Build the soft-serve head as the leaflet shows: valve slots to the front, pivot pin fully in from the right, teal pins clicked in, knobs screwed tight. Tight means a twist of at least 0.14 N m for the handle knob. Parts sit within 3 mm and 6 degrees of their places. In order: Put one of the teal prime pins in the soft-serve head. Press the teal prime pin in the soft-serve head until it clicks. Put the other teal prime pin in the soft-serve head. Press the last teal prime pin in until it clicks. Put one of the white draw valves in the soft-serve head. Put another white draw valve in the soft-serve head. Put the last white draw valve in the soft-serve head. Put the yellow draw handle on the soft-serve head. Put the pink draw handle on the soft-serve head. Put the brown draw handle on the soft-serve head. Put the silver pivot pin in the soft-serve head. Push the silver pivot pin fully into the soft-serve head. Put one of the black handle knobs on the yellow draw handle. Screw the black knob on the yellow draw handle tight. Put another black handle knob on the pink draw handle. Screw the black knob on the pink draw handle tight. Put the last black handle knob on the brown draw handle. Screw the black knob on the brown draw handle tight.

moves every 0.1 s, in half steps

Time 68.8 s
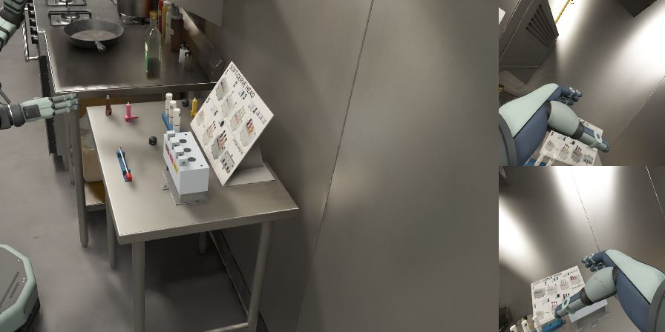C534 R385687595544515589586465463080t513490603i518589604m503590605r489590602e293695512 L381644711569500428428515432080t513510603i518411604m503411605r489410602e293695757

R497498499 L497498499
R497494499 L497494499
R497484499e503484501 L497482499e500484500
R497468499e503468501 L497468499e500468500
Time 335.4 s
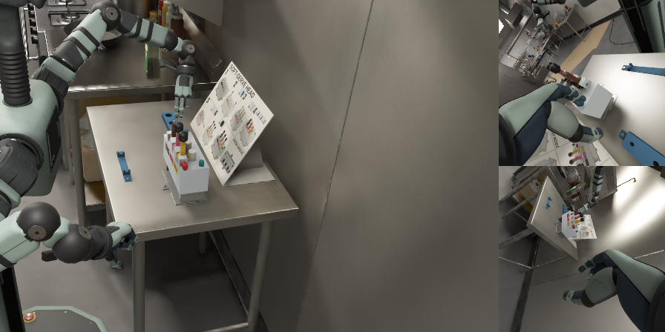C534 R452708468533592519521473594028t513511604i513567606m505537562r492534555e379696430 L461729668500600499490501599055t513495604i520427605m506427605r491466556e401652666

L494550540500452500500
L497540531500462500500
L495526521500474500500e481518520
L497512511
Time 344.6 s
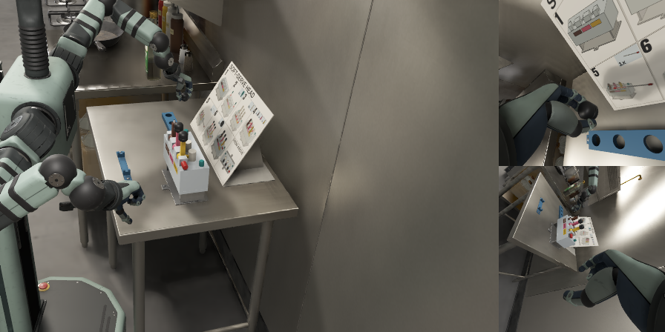C534 R450708505534592518523473593028t513511604i513567606m505537562r492534555e376696468 L460742719500600499443500418017t512477604i520444606m505452604r491466550e390657712

L498444405500480500500
L498444405498480501500e550442438
L497442408498480501500i498512496r500499498e548442430
L497444408498478501500e544432410
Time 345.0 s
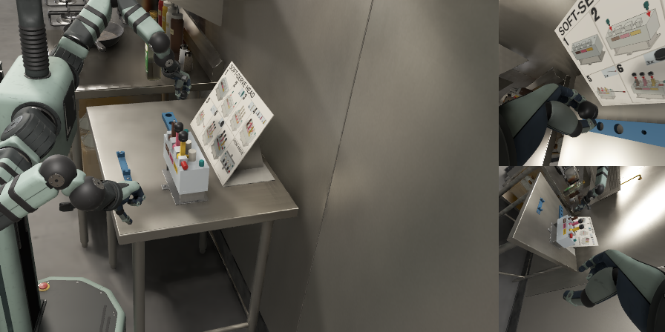C534 R450708505534592518523473593028t513511604i513567606m505537562r492534555e376696468 L460730699500600499455500411017t512477604i520444606m505452604r491465548e401644699

L499444407498478501500e534426392
L499444407500480500500e523436389
L498446405500480500500
L497452403498480501500e511462400
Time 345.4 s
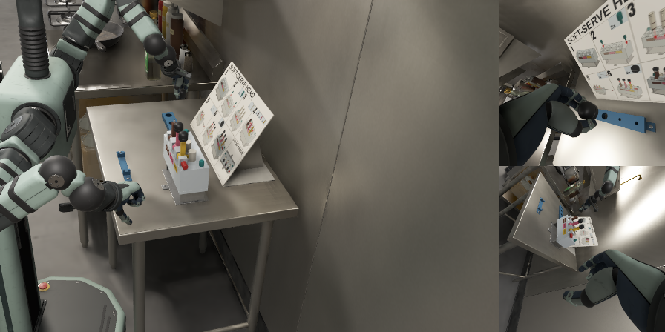C534 R450708505534592519523473593028t513511604i513567606m505537562r492534555e376696468 L460718678500600500469500405017t512477604i520444605m505452604r491464547e407630677

L497464403498478501500e511470396
L499476398500478500500e518482399
L500482395500480500500e520494407
L500486395498480501500e509496399
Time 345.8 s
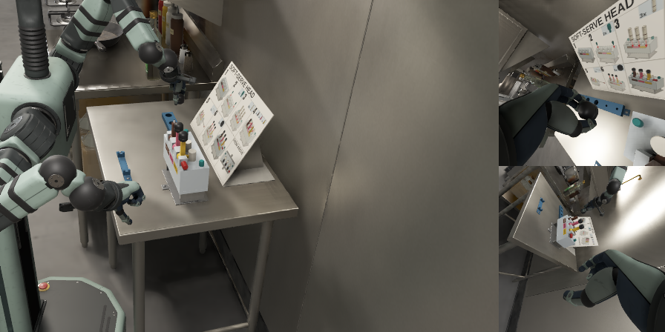C534 R450708505534592519523473593028t513511604i513567606m505537562r492534555e376696468 L460713658500600500483500402017t512477604i520444605m505452604r491464547e410626655

L497488399498482501500e505502401
L496488406500482500500
L497490428500486500500
L499494453497490499500
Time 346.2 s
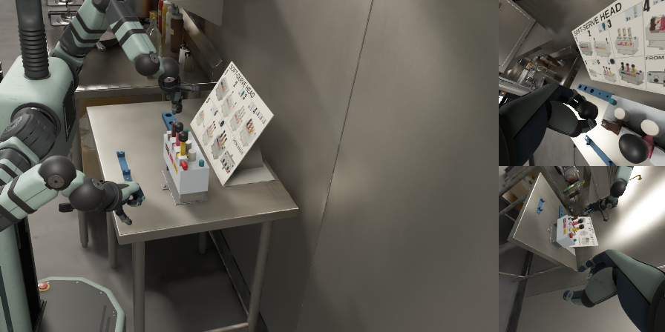C534 R450708504534592519523473593028t513511604i513567606m505537562r492534555e376696468 L461711638500600500495500400017t512477604i520444605m505452604r491464547e411627637

L497496479m500504498
hold
hold
hold
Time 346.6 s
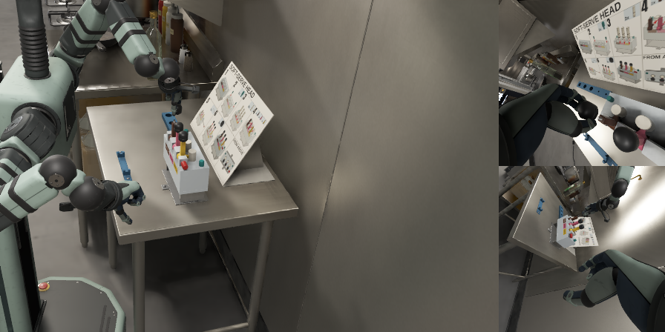C534 R450708505534592518523473593028t513511604i513567606m505537562r492534555e376696468 L460711636500600499497499400017t512477604i520444605m505452604r491464547e411627635

L498500501
hold
hold
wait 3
L497498504
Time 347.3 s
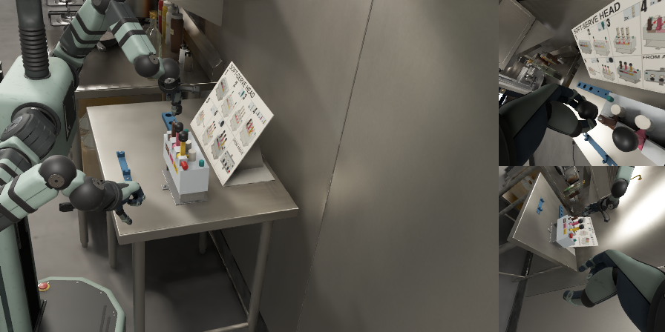C534 R450708505534592519523473593028t513511604i513567606m505537562r492534555e376696468 L461711635500600499497499400017t512477604i520444605m505452604r491464547e411627635

L497498506
hold
L497500504
hold
hold
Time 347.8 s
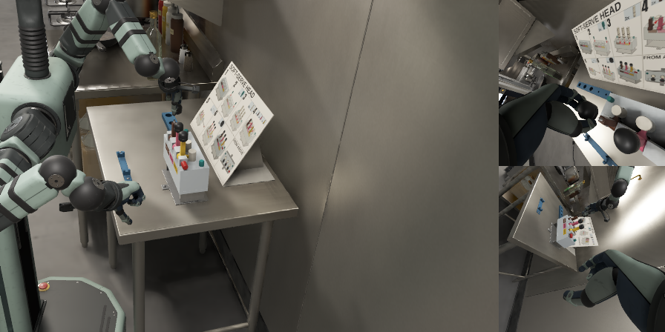C534 R450708505534592519523473593028t513511604i513567606m505537562r492534555e376696468 L461711636500600499497499400017t512477604i520444605m505452604r491464547e411627636

L494510501503500496500
L488520500505500493500
L486524499507500492500
L487522501505500493500
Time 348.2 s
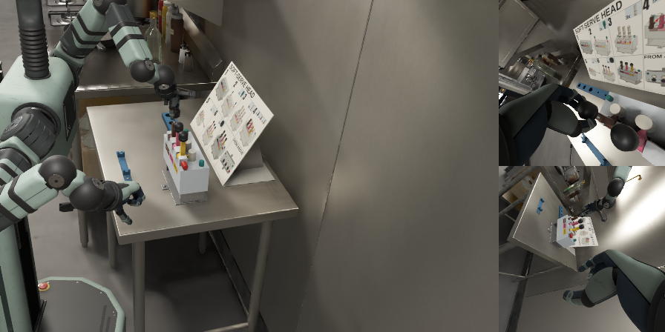C534 R450708505534592519523473593028t513511604i513567606m505537562r492534555e376696468 L459715636505600503497503400017t512477604i520444605m505452604r491464547e412628635

L492514502
L495504503501500497500
hold
hold
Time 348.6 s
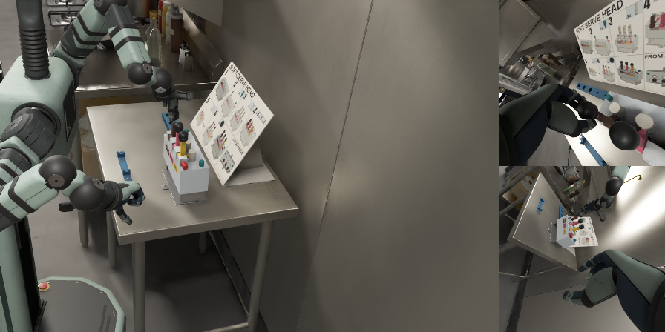C534 R450708505534592519523473593028t513511604i513567606m505537562r492534555e376696468 L458716636507600503497504400017t512477604i520444605m505452604r491464547e413628635

Li498513496m500503499
hold
hold
L498506501
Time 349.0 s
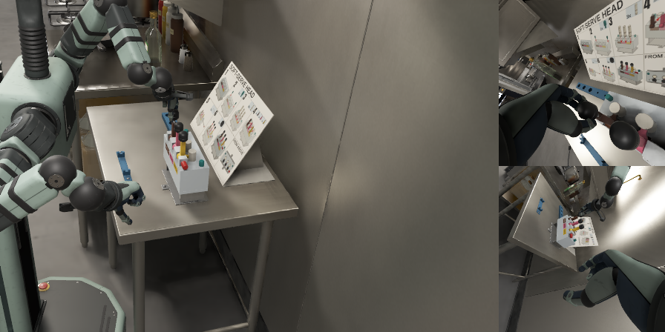C534 R450708505534592519523473593028t513511604i513567606m505537562r492534555e376696468 L458716636507600503497504400017t512477604i521444605m505451605r491464547e413628635

L498512501
L496514502
L496512502
hold
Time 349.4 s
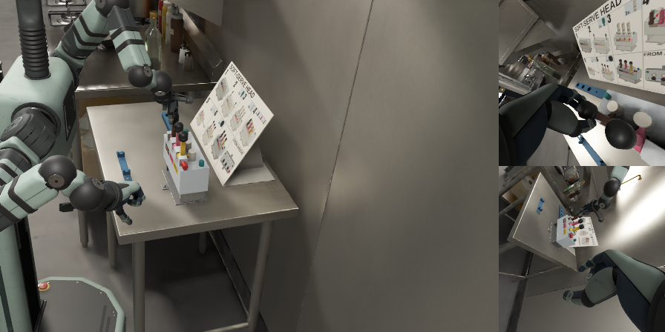C534 R450708505534592519523473593028t513511604i513567606m505537562r492534555e376696468 L458719635507600503497504400017t512477604i521444605m505451605r491464547e414630635

L497504504
hold
hold
hold
L500502504500530500500
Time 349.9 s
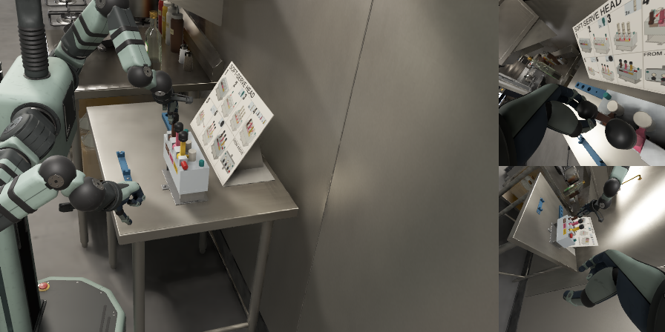C534 R450708505534592519523473593028t513511604i513567606m505537562r492534555e376696468 L458719636507600503497504400017t512477604i521444605m505452605r491464547e414630635

L499502507501562502500
L498502508500576500500
L499502507500576500500
L501502506500576500500
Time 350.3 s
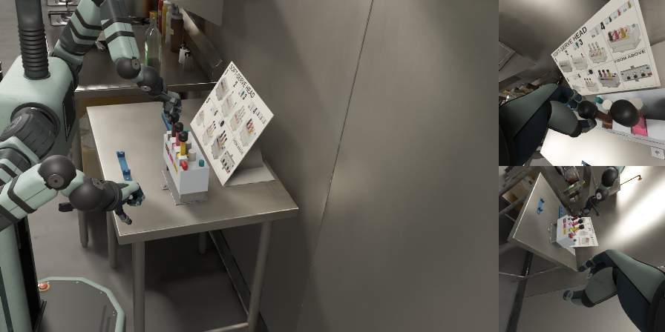C534 R450708505534592519523473593028t513511604i513567606m505537562r492534555e376696468 L459719636508600500451504413016t513477604i521444605m505452604r491464547e408625643

L504504507500578500500
L503504505500578500500
L503502505500578500500e489506600
L502502504500576500500
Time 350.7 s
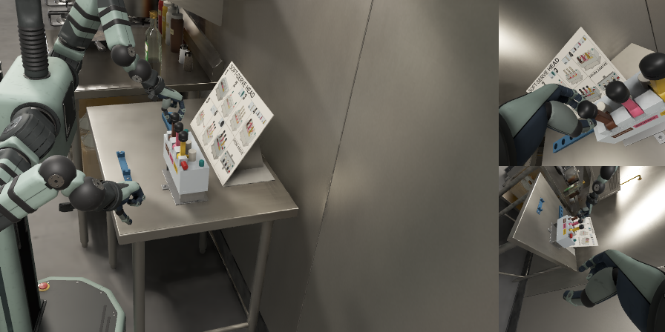C534 R450708505534592519523473593028t513511604i513567606m505537562r492534555e376695468 L460719637507600496412504453016t513477604i521444605m505452604r491464547e404623661

L504504503500576500500
L504502503500578500500
L503502501500578500500
L502502499500578500500
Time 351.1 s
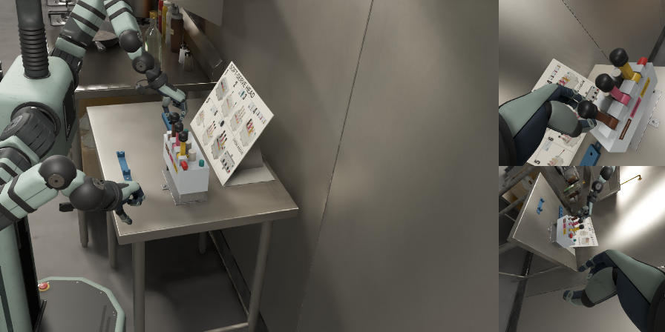C534 R450708505534592519523473593028t513511604i513567606m505537562r492534555e376695468 L461719637504600493400504507016t513477604i521444605m505452604r491464547e400632687

L502502499500572500500e487570592
L502502499499546498500
L501502502499518498500
L498502501500504500500
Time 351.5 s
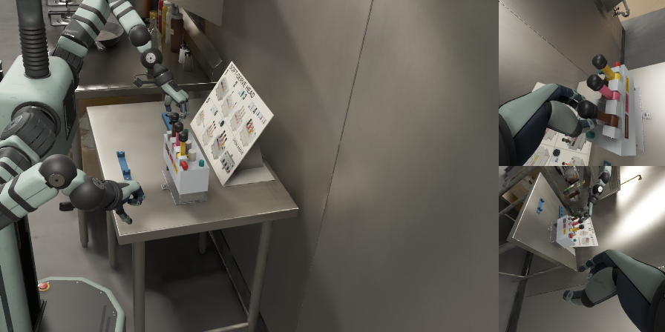C534 R450708505534592519523473593028t513511604i513567606m505537562r492534555e376695468 L462719637502600492408505540016t513477604i521444605m505452604r491464547e398641699

hold
hold
hold
Lt501488497i498510497m500502500
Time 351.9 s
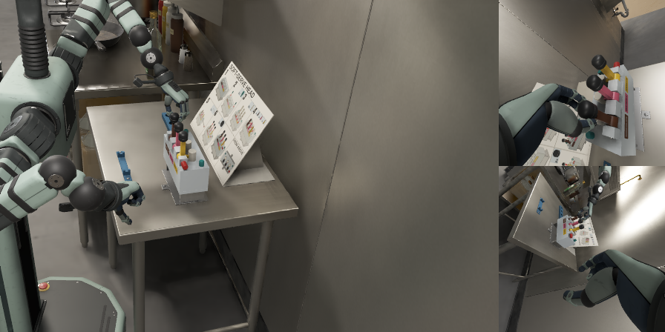C534 R450708505534592519523473593028t513511604i513567606m505537562r492534555e376695468 L462719636502600492408505540016t513477604i521444605m505452604r491464547e398641699

L496502502t500496499i499504499m500501500
Lt500501500i500499500m500499500
L496502502501498502500
L496502502i500499500m500499500
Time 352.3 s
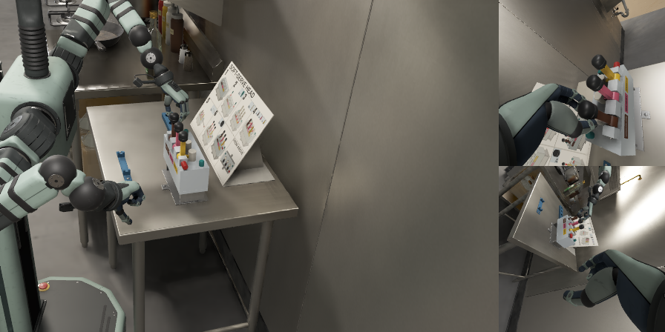C534 R450708505534592519523473593028t513511604i513567606m505537562r492534555e376695468 L461719636502600493408505539019t512479604i521443606m505451605r491464547e398641699

L496498500503498501500t500501500i500499500m500498500
L495496498504494500500t500503500i500497500m500496500
L494492497504490500500t500507500i500493500m500489500r500501502
L495490496504488500500t500506500i499495499m500488500r500501504
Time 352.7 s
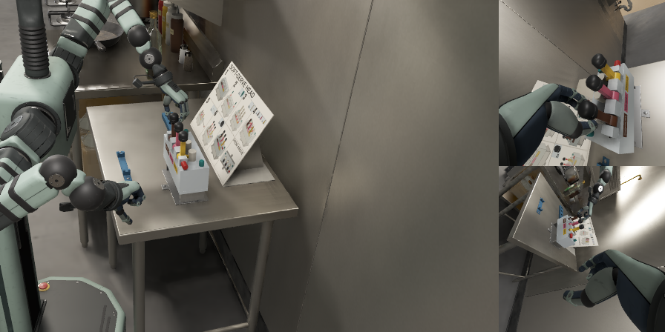C534 R450708505534592519523473593028t513511604i513567606m505537562r492534555e376695468 L461718636501600495407503536023t512481604i521441606m505448605r491464547e398638696

L496488497505488502500t500503500i499498499r500501504
L495490498505490502500t500499500r500501505
L495492498505484502500i500501500r500501504
L495494498503452501500t500499500r500501504
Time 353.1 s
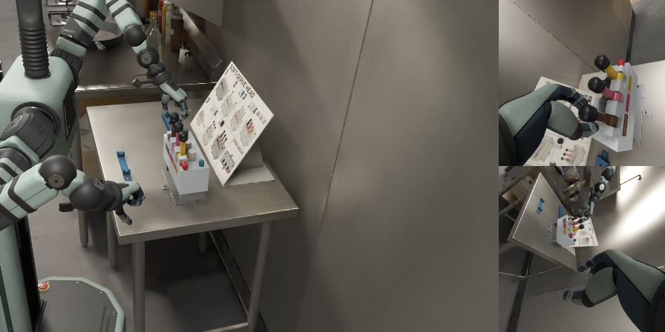C534 R450708505534592519523473593028t513511604i513567606m505537562r492534555e376695468 L460716635500600499404501526034t512484604i520437605m505438605r491466553e399633689

L497496499500418500500
L497498499500400500500
L499498498500396500500
L501500502499396498500e528490373
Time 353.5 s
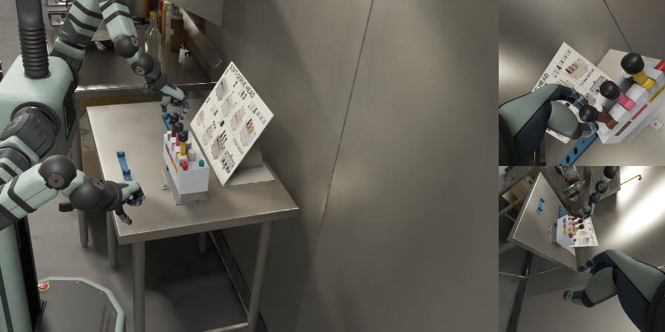C534 R450708505534592519523473593028t513511604i513567606m505537562r492534555e376695468 L460716635500600500405499470033t512484604i520438605m505437605r491467555e403623662

L498500505499404498500
L496500505499440498500
L497500504499478498500
L497498504500496500500
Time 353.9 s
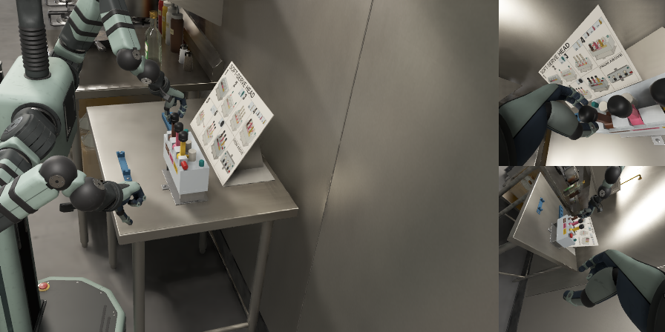C534 R451708505533592519523473593028t513511604i513567606m505537562r492534555e376696468 L460716635501600499435500424033t512484604i520438605m505437605r491467555e406623648

hold
hold
hold
L498500501
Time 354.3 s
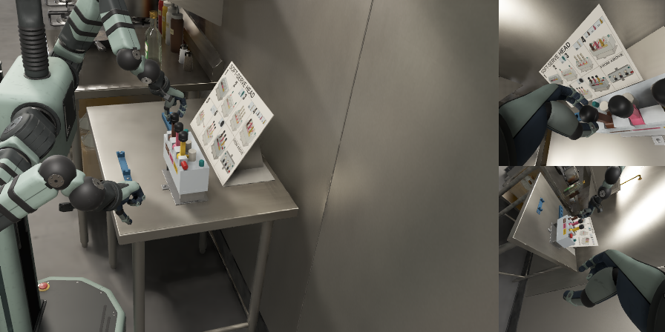C534 R450708505534592519523473593028t513511604i513567606m505537562r492534555e376696468 L460716635500600500435500424033t512484604i520438605m505437605r491467555e406623648

L498502501
hold
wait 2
Lt500497500i500502500m500502500
L498500501t500495500i500504500m500504500
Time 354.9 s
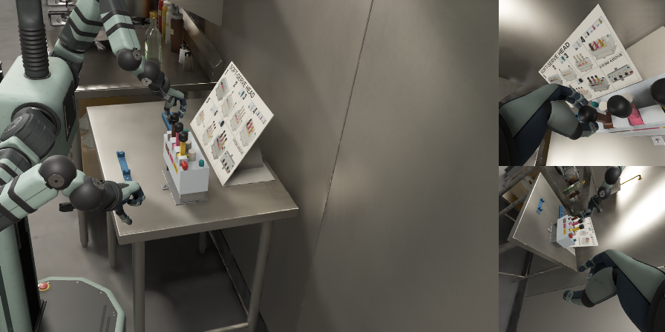C534 R450708505534592519523473593028t513511604i513567606m505537562r492534555e376696468 L460716635500600500435500424031t512483604i520439605m505438605r491467555e407623648

hold
L497500504500502500500t500496500i500504500m500504500
L497500504i500501500m500501500
Lt502481494i499508498m500508497r500499498
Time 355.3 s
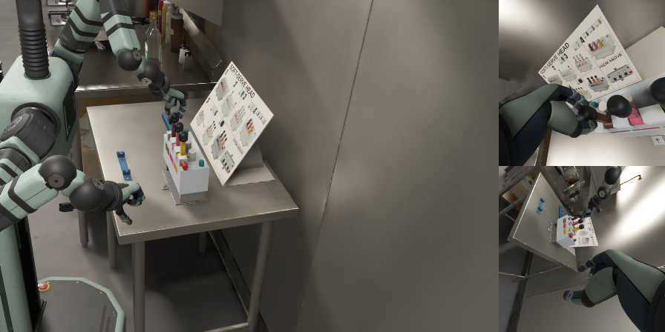C534 R450708505534592519523473593028t513511604i513567606m505537562r492534555e376696468 L460716635500600500434500425025t513479604i520442605m505442605r491467555e407623648

L496500502500504500500t504466485i498516495m500515494r500500497
L498500501500512500500t505461480i498520493m500518492
L498500501500546500500t504466482i498519493r500500498
L497500504500582500500t504467484r500500498
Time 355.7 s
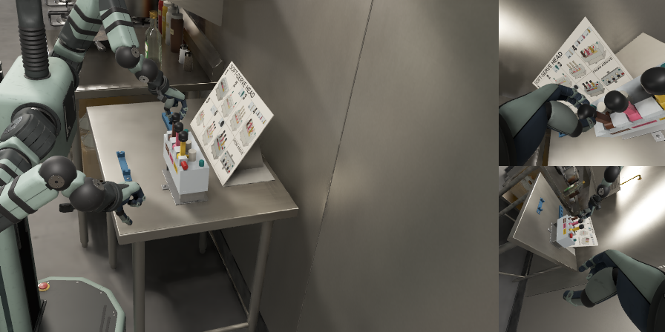C534 R451708504534592519523473593028t513511604i513567606m505537562r492534555e376696468 L461716634500600500424500435020t513475603i522443605m506442604r491466553e405623651

L496500505500600500500t503472487i496516495m499515494r500500498e478510626
L496500505498604501500t502477491i497513496m499513496r500500498
L499500503498604501500t501482494i497510498m499510497r500500498
L498500501500602500500t501487496i498508498m499507498r500499498
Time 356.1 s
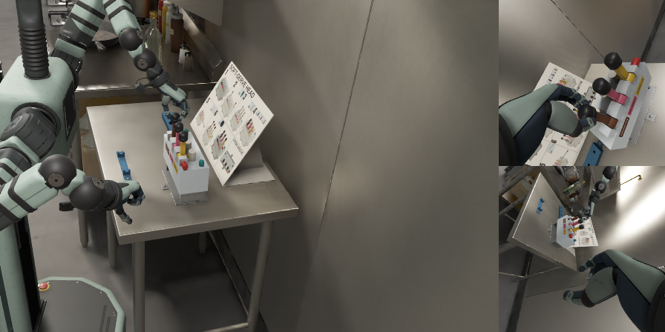C534 R450708505534592519523473593028t513511604i513567606m505537562r492534555e376696468 L460716635500600499401500514021t513476604i520442605m505442605r491466550e400628680

L497500499500602500500t500490498i498506499m500506499r500499498
L497500499500604500500t500492498i499505499m500505499r500499498
L498500501500606500500t500490498i499506499
L499500503499606498500t500489497r500499499
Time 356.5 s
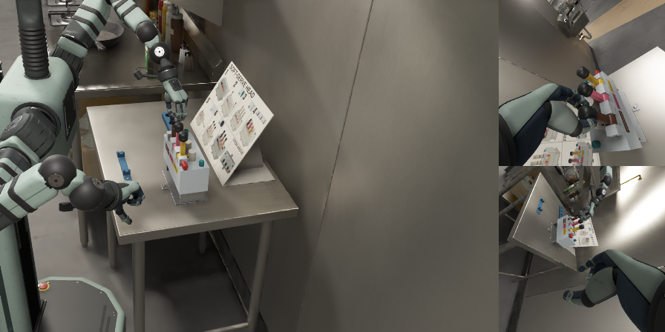C534 R450708505534592519523473593028t513511604i513567606m505537562r492534555e376696468 L460716635500600499438500578022t513478604i520443605m505443605r491465548e398642699

L499500503499606498500t500488496m500506498r500499499
L498500501502606499500
L497500499502604499500t500487496i499507498
L497500499500604500500t500484495i499509497m500508497
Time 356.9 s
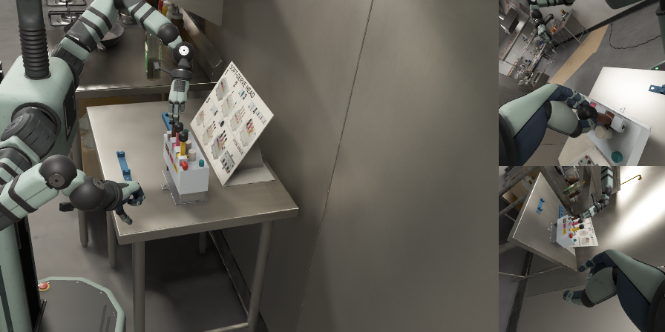C534 R451708505534592519523473593028t513511604i513567606m505537562r492534555e376696468 L461716635501600500510500600022t513477604i520443605m505443605r491464547e406643695

L496500502500606500500t500480494i499511497m500509497
L496500502500606500500t501479493m500510496
L496500500500604500500t501477492i499511497
L496498500500604500500t501479493
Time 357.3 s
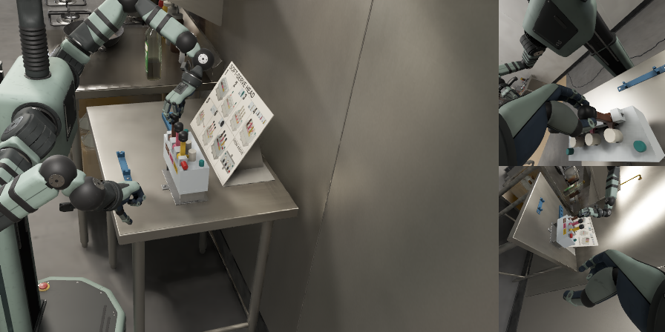C534 R451708505534592518523473593028t513511604i513567606m505537562r492534555e376696468 L460716635501600499577500564021t513477604i520443605m505443605r491464547e418639676

L496500502500604500500t500480494i498510497m500509497
L496500502502600499500t500482494i498509497
L496498502502566499500t500484495i499508498m500507498
Lt499486496i499507498m500506498
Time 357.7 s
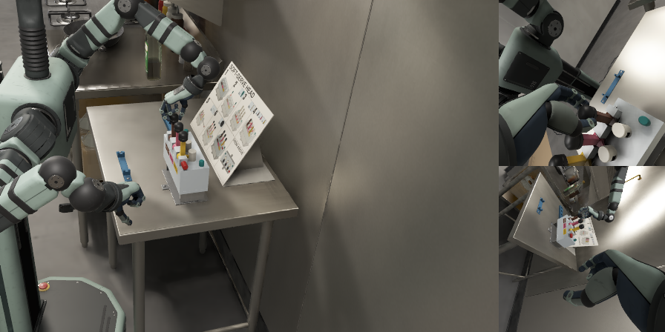C534 R450708504534592519523473593028t513511604i513567606m505537562r492534555e376696468 L460716634501600500599499512022t513477604i520443605m505443605r491464547e422635652

L498500505500504500500t499487496
Lt499488497i499506499m500506498
Lt499489497
Lt500487496
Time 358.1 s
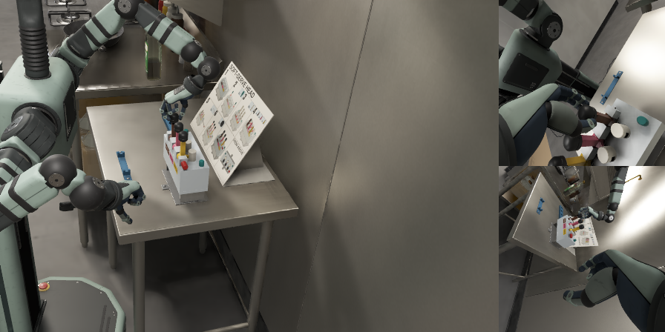C534 R450708505534592518523473593028t513511604i513567606m505537562r492534555e376696468 L460716635500600500599500511022t513478604i520443605m505443605r491464547e422635651

hold
hold
Li499507498
Lt500490498i499505499m500505499
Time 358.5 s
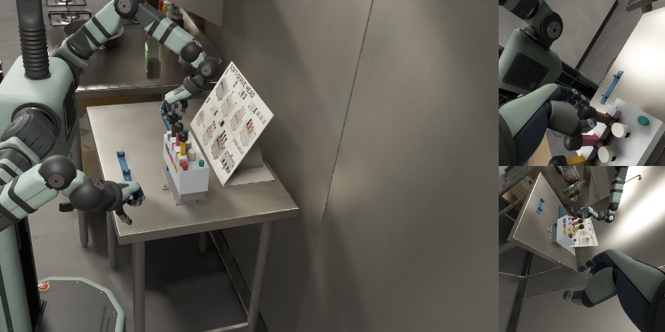C534 R450708505534592519523473593028t513511604i513567606m505537562r492534555e376696468 L460716635500600500599500511022t513477604i520443605m505442605r491464547e422635651

Lt500497500i500502500m500502500
L496498502500498500500t500501500i500499500m500499500
hold
Li500499500m500499500
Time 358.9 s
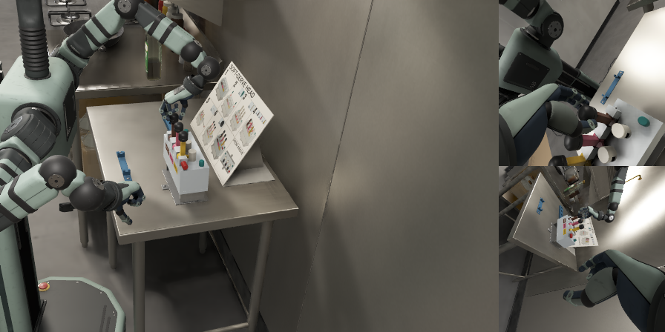C534 R450708505534592519523473593028t513511604i513567606m505537562r492534555e376696468 L460716635500600500599500512025t513479604i521442605m505441605r491464547e422635651

L499500503500498500500t500500499i500499500m500499500
L498500501500488500500t500503500i500497500m500497500
L496498502499452498500t500504500i500496500m500496500
L497498504499416498500t500503500
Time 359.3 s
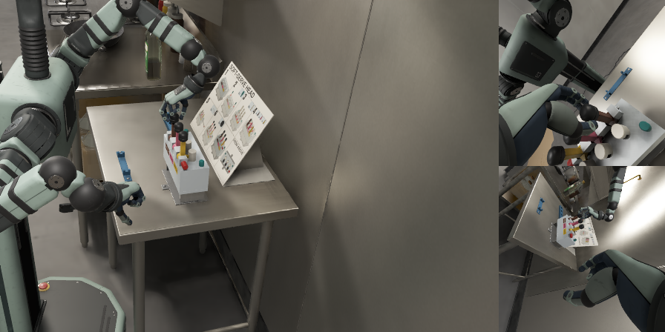C534 R451708504534592519523473593028t513511604i513567606m505537562r492534555e376696468 L460716634501600500594499535031t513482604i521438605m505438605r491464547e422635657

L497500506498396501500t500502500m500499500r500501504e478516622
L496500505498392501500r500502505
L496498500500392500500i499500500r500502506
L497496499500392500500r500501505e443518600
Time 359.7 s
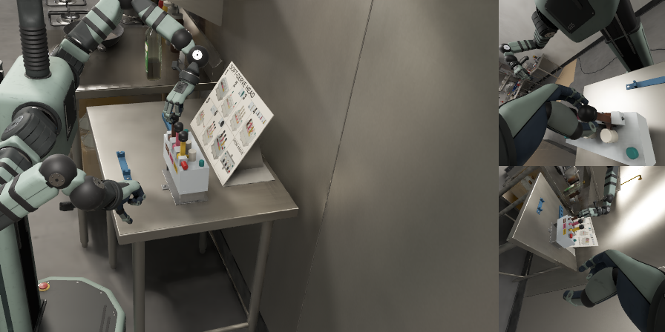C534 R450708505534592519523473593028t513511604i513567606m505537562r492534555e376696468 L460716635500600500540500591033t513483604i520437605m505438605r491466552e414638681

L497498499499392498500
L496500502499392498500e439518572
L499500503500394500500r500500501
L499498503500394500500
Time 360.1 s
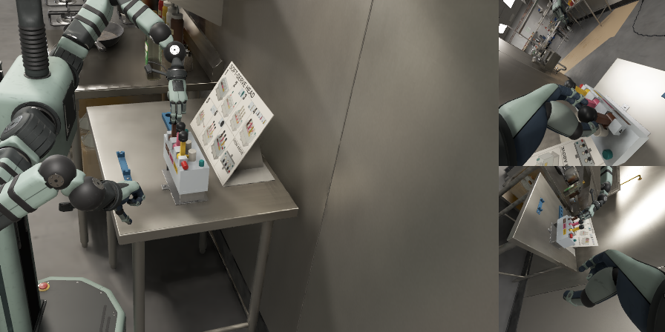C534 R450708505534592519523473593028t513511604i513567606m505537562r492534555e376696468 L460716635500600500463500593033t513483604i520437605m505438605r491466555e402641697

L498498501499392498500
L498498501499392498500
L498498501500392500500e497452445
L500500500500392500500e523458430
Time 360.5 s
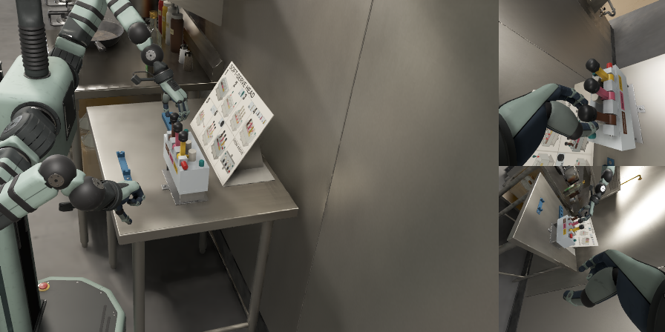C534 R450708505534592519523473593028t513511604i513567606m505537562r492534555e376696468 L460716635500600500412500548033t513483604i520437605m505438605r491466555e396634692

L500500500499394498500e548470421
L500498500499394498500e555470397
L500498500499394498500
L498500501500392500500
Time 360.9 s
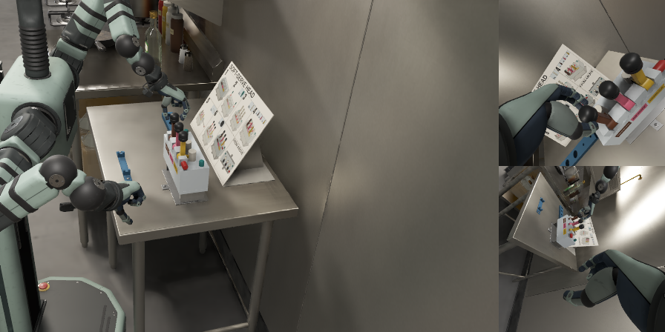C534 R451708505533592518523473593028t513511604i513567606m505537562r492534555e376696468 L461716635500600499407500464033t513483604i520437605m505438605r491466555e405627671

L496498502500392500500e534490367
L496500502500390500500
L496500502499390498500e526512390
L499500503499392498500e519518398
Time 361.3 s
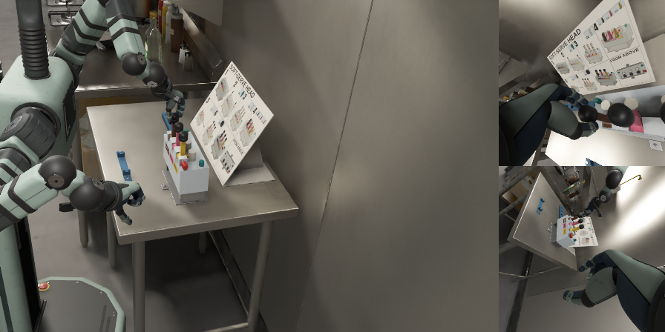C534 R451708505534592519523473593028t513511604i513567606m505537562r492534555e376695468 L460716635500600500462500407033t513483604i520437605m505438605r491466555e412626646

L499500503500394500500e519526410
L496500502500398500500e524534423
L496498500500432500500
hold
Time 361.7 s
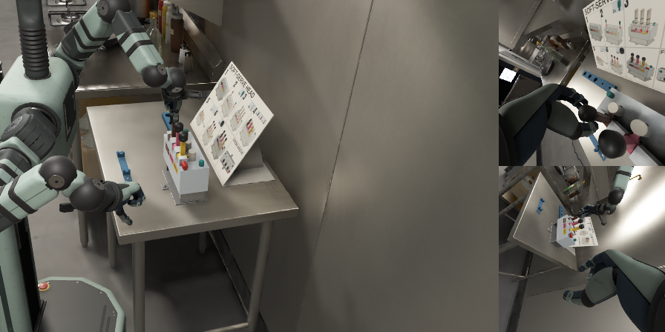C534 R451708504533592519523473593028t513511604i513567606m505537562r492534555e376696468 L461716634500600500521500402033t513483604i520437605m505438605r491466555e416632631

L496500505500496500500
hold
Lt500499500i500502500m500501500
Lt500496500i500505500m500505500
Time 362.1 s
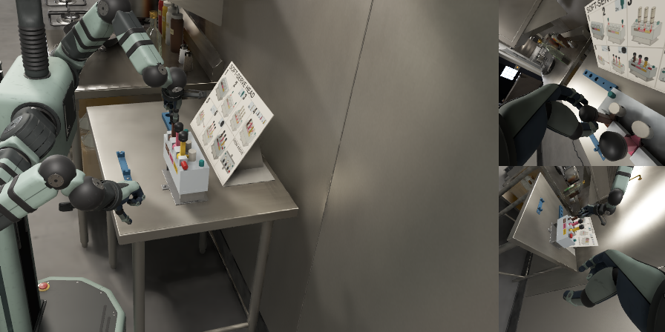C534 R450708505534592519523473593028t513511604i513567606m505537562r492534555e376696468 L460716635501600500521500402032t513483604i520438605m505438605r491466555e416632631

L498502501i500505500
Lt500496500i500505500m500505500
L497500504498502501500t500496499i500503499
Lt502479494i499511497m500509497r500500499
